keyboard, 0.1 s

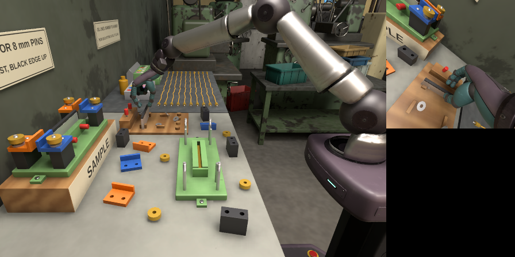R -185 322 870, 1 100 0, -100 1 -1, 23, tips 15 28 124, 23 65 125, 6 65 125, -10 40 66, -21 39 60. Base. Camera 408, 0 44 90, 100 -1 0

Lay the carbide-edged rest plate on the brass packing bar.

> x1
